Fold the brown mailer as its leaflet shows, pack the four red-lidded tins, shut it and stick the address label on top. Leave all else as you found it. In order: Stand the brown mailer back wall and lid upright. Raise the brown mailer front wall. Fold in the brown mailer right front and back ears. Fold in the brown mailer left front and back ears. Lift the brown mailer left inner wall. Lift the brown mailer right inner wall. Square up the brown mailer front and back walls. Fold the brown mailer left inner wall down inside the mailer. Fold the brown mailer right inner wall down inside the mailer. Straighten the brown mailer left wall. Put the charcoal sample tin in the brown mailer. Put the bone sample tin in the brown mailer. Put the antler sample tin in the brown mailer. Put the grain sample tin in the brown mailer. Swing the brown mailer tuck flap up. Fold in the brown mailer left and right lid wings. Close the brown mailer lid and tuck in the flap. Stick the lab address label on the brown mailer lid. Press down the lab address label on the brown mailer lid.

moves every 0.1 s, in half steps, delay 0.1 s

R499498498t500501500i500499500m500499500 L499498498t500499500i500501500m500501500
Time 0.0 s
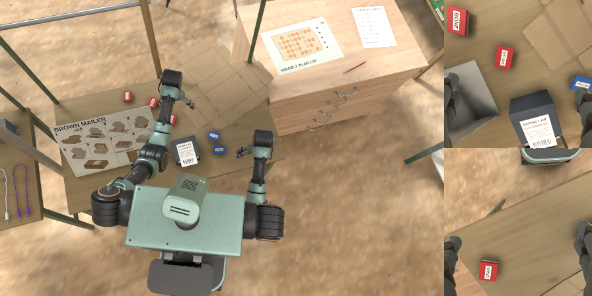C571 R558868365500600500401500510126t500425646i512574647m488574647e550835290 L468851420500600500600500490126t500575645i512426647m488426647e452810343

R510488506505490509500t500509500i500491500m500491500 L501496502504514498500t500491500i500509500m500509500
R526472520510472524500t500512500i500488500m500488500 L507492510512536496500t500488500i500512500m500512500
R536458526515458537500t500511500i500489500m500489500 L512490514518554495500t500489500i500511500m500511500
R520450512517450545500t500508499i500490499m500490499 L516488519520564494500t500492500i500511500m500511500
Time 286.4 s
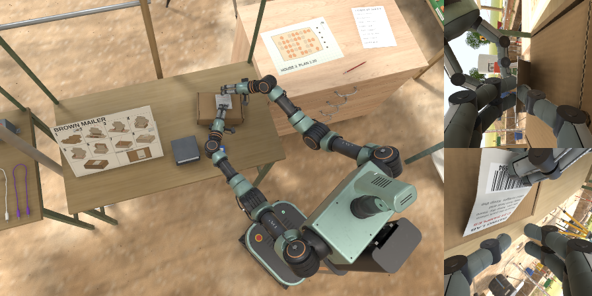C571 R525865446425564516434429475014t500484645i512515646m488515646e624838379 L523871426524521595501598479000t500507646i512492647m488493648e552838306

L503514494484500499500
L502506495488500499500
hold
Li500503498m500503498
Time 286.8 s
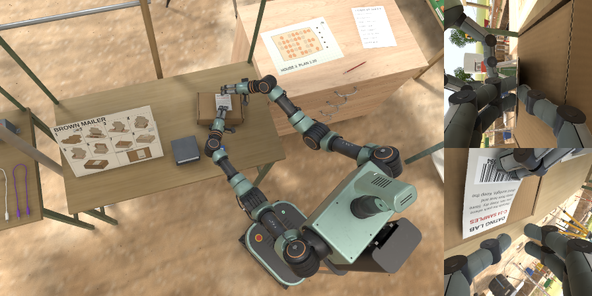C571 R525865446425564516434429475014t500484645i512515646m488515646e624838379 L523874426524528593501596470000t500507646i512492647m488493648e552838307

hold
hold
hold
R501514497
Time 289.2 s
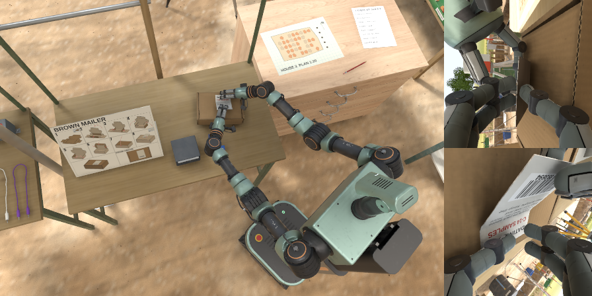C571 R525877446425563517435429475009t500488644i512515646m488515646e624838379 L523872426524528593501596471005t500511647i512489646m488490647e552837307

Rt500480505 L501492502t500522498i500481501m500482500
Rt500479505 L501494502t500524497i500483500m500483500
L499494503t500520497i500490500
Rt500479505 L498496501
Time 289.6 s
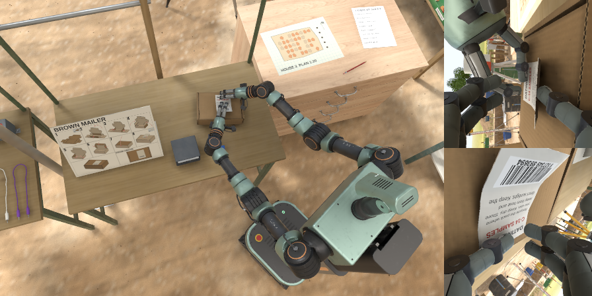C571 R524876446424563517435429475011t500487645i512515646m488515646e624838379 L523870426524528593501596471044t500533644i512472647m488473647e552837307

Rt500479505 L498500492
Rt500478505 L498504483t500502500
L499504476t500499501
Rt500477505 L499504471t500496501
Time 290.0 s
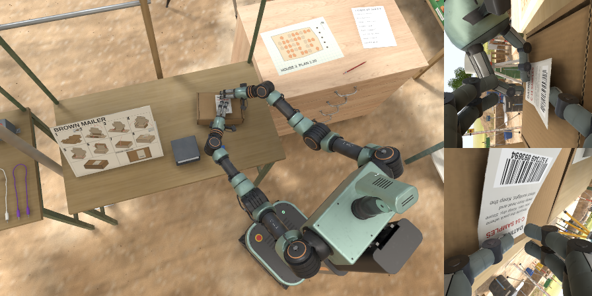C571 R524876446424563517435428475011t500487644i512515646m488515646e624838379 L524870426524527593501596471054t500541644i512470647m488470647e553839306

Rt500476505 L497504468t500495500
L496502471t500494500
L498500470t500494501
L499500467
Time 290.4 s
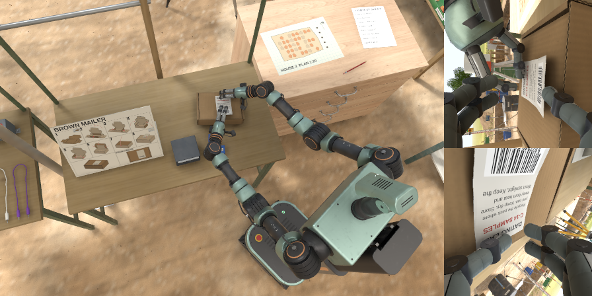C571 R524876446424563517435429475014t500484645i512515646m488515646e624838379 L523870419524528593501596471047t500534645i512470647m488470647e556845301

L499502462
Rt500479504 L498500465
L500500478t500499500
Rt500480504
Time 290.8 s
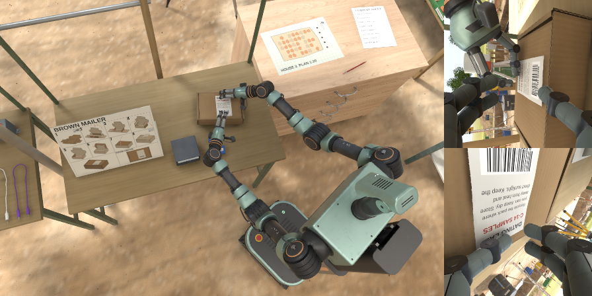C571 R524876446424563517435428475014t500484645i512515646m488515646e624837379 L523870412524528593501596471045t500532646i512470647m488470647e558850296

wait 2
Rt500480505
hold
Rt500481505 L498500505
L499502507
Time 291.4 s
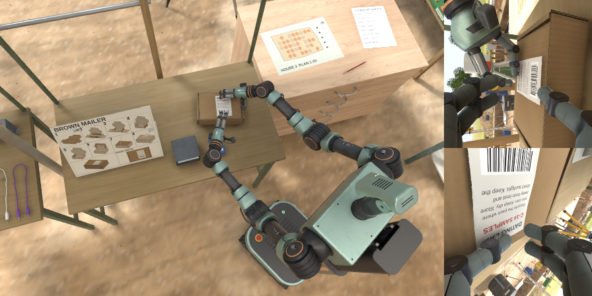C571 R524876446424563517435428475014t500484645i512515646m488515646e624837379 L523870413524528593501596471044t500531646i512470647m488470647e558850296

hold
hold
Rt500481504
L500500500
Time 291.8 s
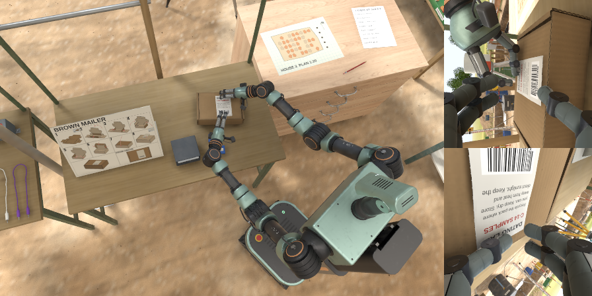C571 R524876446424563517435429475013t500485645i512515646m488515646e624838379 L522870413524528593501596471044t500531646i512470647m488470647e558849296

R508518494 L491492496
R508504489 L477476487
R506492486t500482504 L467462481
R508482485 L467456476
R493482486499498498500t500488502 L468456474
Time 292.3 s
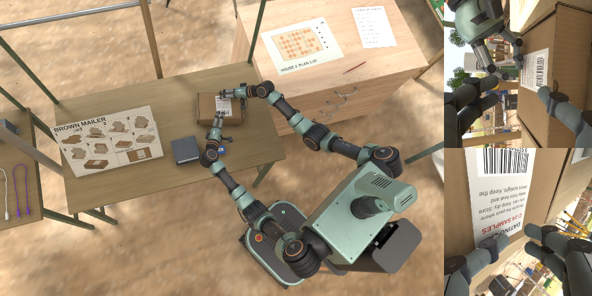C571 R524874445425564517434429475020t500478647i512515646m488515646e624839378 L517866411524528593501596470044t500531646i512470647m488470647e554849295

R465488489t500494501 L468456474
R455502492t500500501 L475466482
R473514496t500504500 L484482490
R495524498t500506499
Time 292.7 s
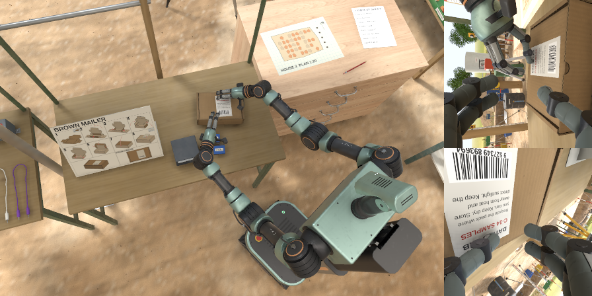C571 R519873444425564516434429475027t500471648i512515646m488515646e620835378 L512859407524528593501596470044t500531646i512470647m488470647e551849293

R505530497t500505499
R505526497t500503499 L504500500
R503520496t500500501
R500502496
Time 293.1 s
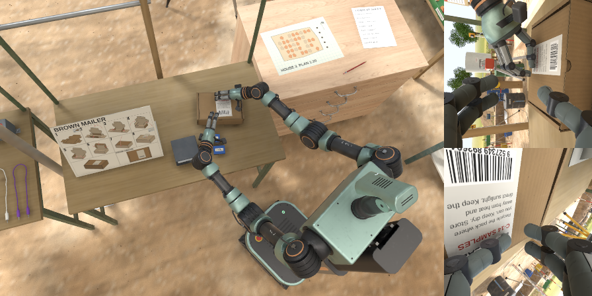C571 R518876444425564516434429474013t500485645i512515646m488515646e619834379 L512858407524528593501596471044t500531646i512470647m488470647e550849293

R500478496
R502470474t500495502
R506476443t500498500
R510496432t500501499
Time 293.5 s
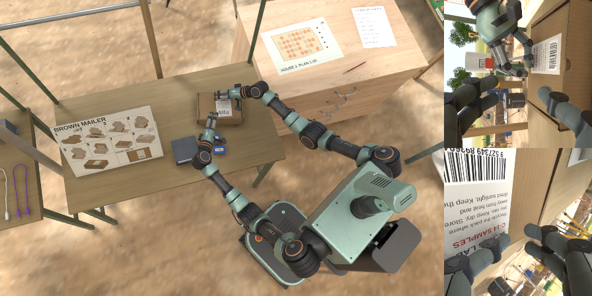C571 R518873441425564516434429475016t500482647i512515646m488515646e620838374 L511859407524528593501596470044t500531646i512470647m488470647e551849293

R506510459
R502520487
R500526500
R501520502t500501500
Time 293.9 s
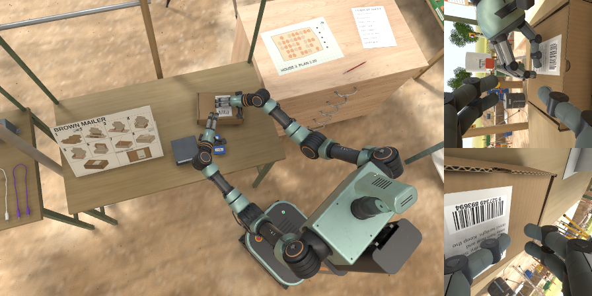C571 R519875434425564516434429475015t500483646i512515646m488515646e621842370 L511858406524528593501596471044t500531646i512470647m488470647e551849293

hold
R503496496t500496501
R501474497t500495502
R515464499t500494502
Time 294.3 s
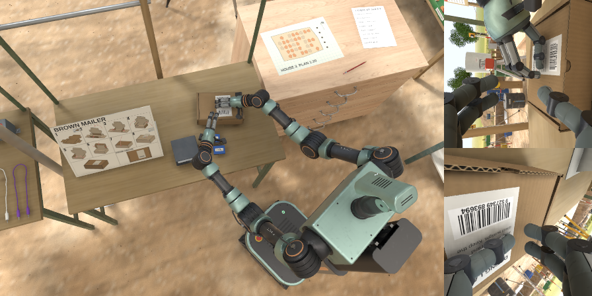C571 R519876434425564516434429475012t500486645i512515646m488515646e621842370 L511858407524528593501596471044t500531646i512470647m488470647e551849293

R541472501t500498501
R550498501t500501500
R531514500
R511522499
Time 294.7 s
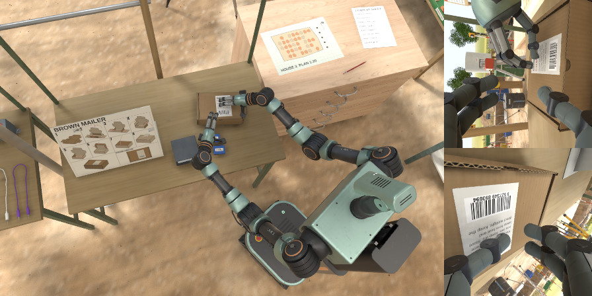C571 R525873434425564516434429475015t500483646i512515646m488515646e626846369 L511858407524528593501596471044t500531646i512470647m488470647e551849293

R499526498
R499520498
Rt500498500
R503496496t500496501
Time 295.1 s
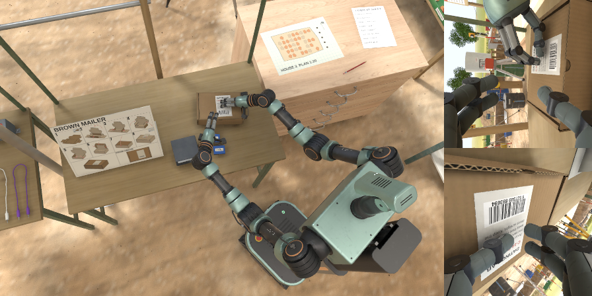C571 R525877435425564516434429475010t500488644i512515646m488515646e626847369 L511858407524528593501596471044t500531646i512470647m488470647e551849293

R503474496t500495501
R502466478t500495502
R504472444t500498501
R505496432t500501500
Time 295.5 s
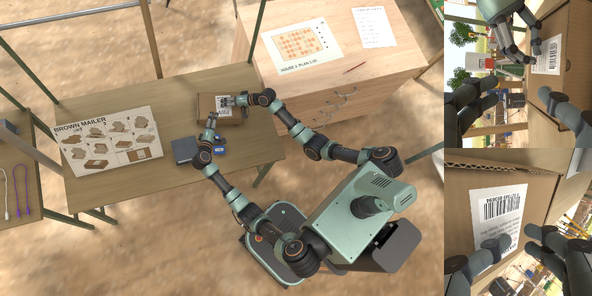C571 R525873434425564516434429475014t500483645i512515646m488515646e626847369 L511858407524528593501596470044t500531646i512470647m488470647e551849293

R505512457
R501522488
R501526502
R501522502
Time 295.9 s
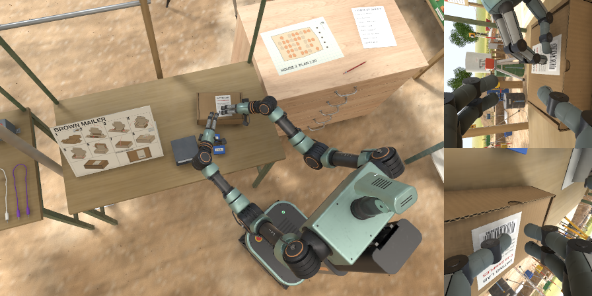C571 R526876425425564516434429475014t500484646i512515646m488515646e627851361 L511858406524528593501596471044t500531646i512470647m488470647e551849293

hold
R503494496t500497501
R501472497t500495502
R485462497t500495502
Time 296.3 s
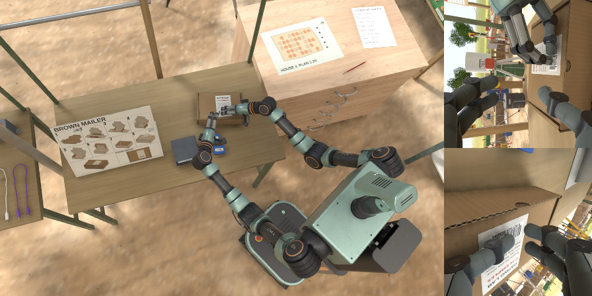C571 R526877425425564516434429475012t500486645i512515646m488515646e627851361 L511858407524528593501596471044t500531646i512470647m488470647e551849293

R460474496t500499500
R456496494
R473512496
R495522498
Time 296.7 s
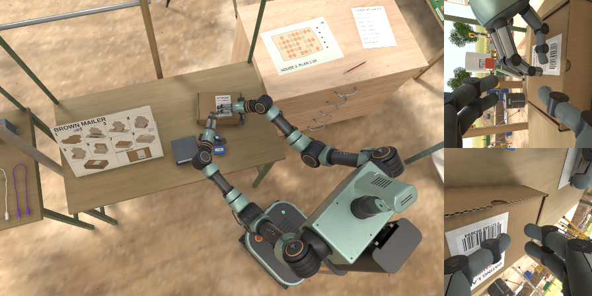C571 R520873425425564516434429475014t500484646i512515646m488515646e622848362 L511858407524528593501596471044t500531646i512470647m488470647e551849293

R504524500
R504520500
hold
R501496497
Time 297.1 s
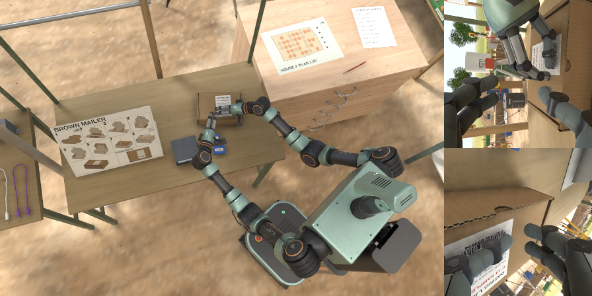C571 R519877425425564516434429475012t500486644i512515646m488515646e622848362 L511858407524528593501596471044t500531646i512470647m488470647e551849293

R501476497t500496502
R501456497t500496502
R505444497t500499501
R516438492
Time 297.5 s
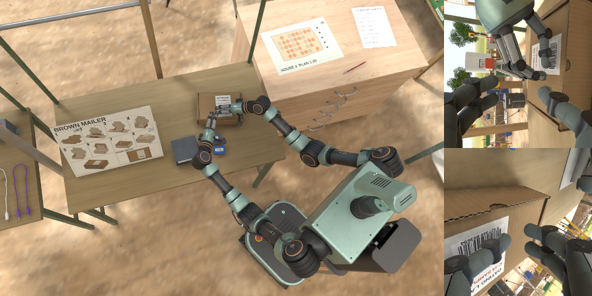C571 R519873425425564516434429475014t500483646i512515646m488515646e622847362 L511858407524528593501596470044t500531646i512470647m488470647e551849293

R533428485
R545420479
R550416479
R538434482
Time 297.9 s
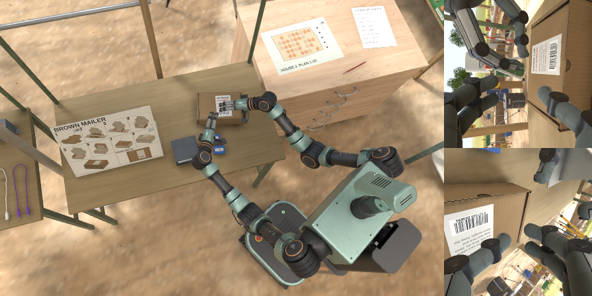C571 R524859422425564516434429475014t500484646i512515646m488515646e623849361 L511858407524528593501596471044t500531646i512470647m488470647e551849293

R522464491
hold
hold
hold
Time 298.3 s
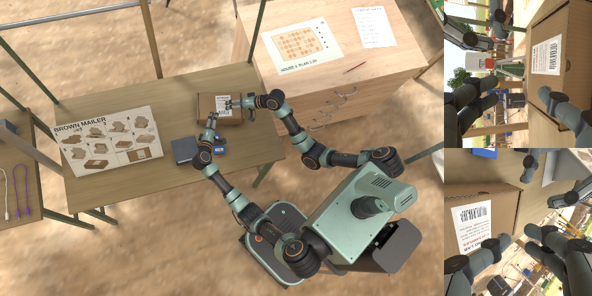C571 R529851420425564516434429475014t500484646i512515646m488515646e624849360 L511858407524528593501596471044t500531646i512470647m488470647e551849293

hold
hold
L504496495
hold
L503496496
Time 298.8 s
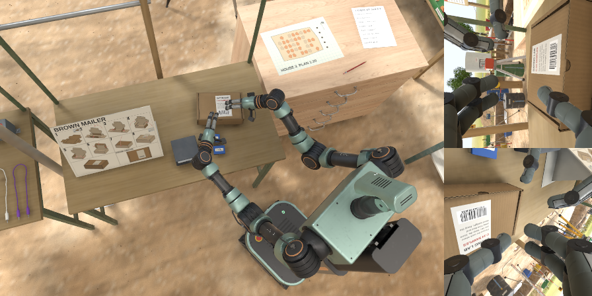C571 R529851420425564516434429475014t500484646i512515646m488515646e624849360 L512858406524528593501596470044t500531646i512470647m488470647e551849293

hold
hold
R525492492t500499499i500501500m500501500 L505490470t500502500i500499500m500499500
R549486486t500491499i500510500m500510500 L508482442t500510500i500490500m500490500
R563482483t500483500i500517500m500517500 L510478425t500513500i500487500m500487500
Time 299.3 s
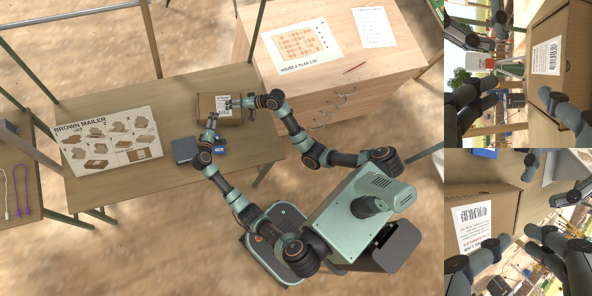C571 R532851420425564516434429475015t500483646i512515646m488515647e626851359 L512857403524529593501595470046t500532646i512469647m488469647e552852288

R565480482 L511474426
R564482485t500491500 L510476427
R561484487 L508480437i500498500
R561484487 L507488461
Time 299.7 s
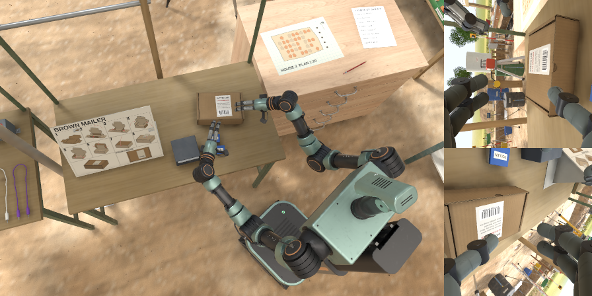C571 R545847416425564516434429475047t500467646i512531647m488531647e634856359 L514853388524529593501596470069t500544646i512457647m488458647e553858277

R560486485 L502494483
R538490491
R516496496
hold
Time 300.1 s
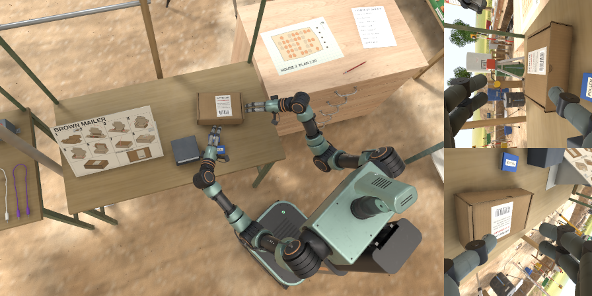C571 R554845414425564516434429475048t500467646i512532647m488532647e640858360 L514852385524528593501596470070t500544646i512457647m488457647e553858275

R499498498
hold
hold
hold
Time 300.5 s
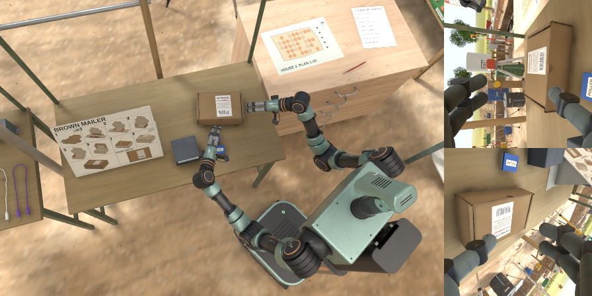C571 R554845414425564516434429475048t500467646i512532647m488532647e640858360 L514852385524528593501596471070t500544646i512457647m488457647e553858276

hold
hold
hold
hold
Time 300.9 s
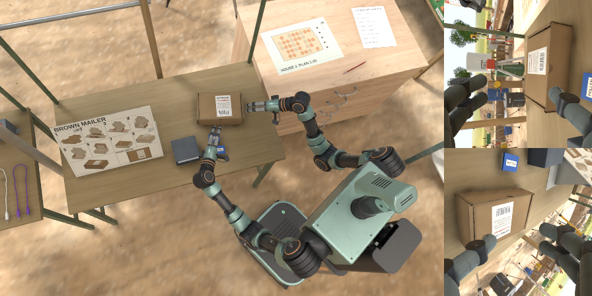C571 R554845414425564516434429475048t500467646i512532647m488532647e640858360 L514852385524528593501596470070t500544646i512457647m488457647e553858276

hold
hold
hold
hold
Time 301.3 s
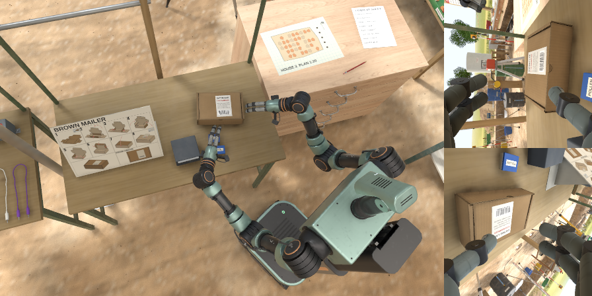C571 R554845414425564516434429475048t500467646i512532647m488532647e640858360 L514852385524528593501596470070t500544646i512457647m488457647e553858276

done
